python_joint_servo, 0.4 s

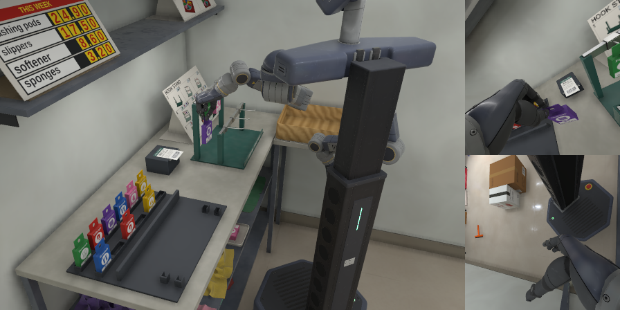R joints -18 -16 -14 89 -15 -109 -73, 147 -229 -22, -10 -90 -43, -49 42 -76, 96, tips 15 -12 123, 21 106 124, 4 106 125, -13 107 122, -28 104 102. L joints -43 64 78 138 -58 -78 -29, 335 385 304, 6 10 -99, -54 -83 -12, 0, tips 15 -40 124, 18 -52 126, 7 -45 62, -11 -43 56, -22 -42 51. Torso joints 673. Base. Camera -965 815 944, 79 -33 -51, -38 -92 1
right.servo_j([-0.316, -0.274, -0.240, 1.561, -0.268, -1.904, -1.275])
right.gripper.move(0.096)
right.move_thumb(0.015, -0.012, 0.123)
right.move_index(0.021, 0.106, 0.124)
right.move_middle(0.004, 0.106, 0.125)
right.move_ring(-0.013, 0.107, 0.122)
right.move_little(-0.028, 0.104, 0.102)
left.servo_j([-0.756, 1.122, 1.358, 2.402, -1.014, -1.370, -0.508])
left.gripper.move(0.000)
left.move_thumb(0.015, -0.040, 0.124)
left.move_index(0.018, -0.052, 0.126)
left.move_middle(0.007, -0.045, 0.062)
left.move_ring(-0.011, -0.043, 0.056)
left.move_little(-0.022, -0.042, 0.051)
torso.move(0.673)
base.move(0.000, 0.000, 0.000)

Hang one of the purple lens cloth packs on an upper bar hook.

right.servo_j([-0.315, -0.274, -0.240, 1.561, -0.268, -1.904, -1.276])
left.servo_j([-1.065, 1.131, 1.229, 2.236, -1.358, -1.336, -0.049])
left.move_thumb(0.017, -0.049, 0.121)
left.move_index(0.018, -0.044, 0.122)
